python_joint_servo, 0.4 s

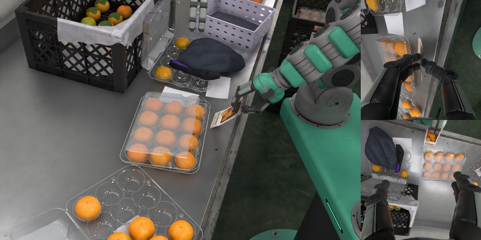R joints 7 1 1 20 -2 33 -85, 455 -279 335, 0 0 -100, 23 97 0, 126, tips 0 -75 146, 12 74 147, -12 74 147. L joints -71 2 -12 36 -49 3 100, 333 -178 77, 56 -23 -80, -71 36 -60, 0, tips 0 7 145, 12 -8 147, -12 -7 147. Camera 680 653 866, -15 -70 -70, -99 16 5
right.servo_j([0.124, 0.015, 0.021, 0.341, -0.043, 0.577, -1.476])
right.gripper.move(0.126)
right.move_thumb(0.000, -0.075, 0.146)
right.move_index(0.012, 0.074, 0.147)
right.move_middle(-0.012, 0.074, 0.147)
left.servo_j([-1.245, 0.042, -0.205, 0.629, -0.854, 0.053, 1.748])
left.gripper.move(0.000)
left.move_thumb(0.000, 0.007, 0.145)
left.move_index(0.012, -0.008, 0.147)
left.move_middle(-0.012, -0.007, 0.147)

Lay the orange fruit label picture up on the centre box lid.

left.servo_j([-1.233, 0.022, -0.120, 0.614, -0.960, 0.112, 1.733])
left.move_thumb(0.000, 0.001, 0.143)
left.move_index(0.012, -0.003, 0.145)
left.move_middle(-0.012, -0.003, 0.145)
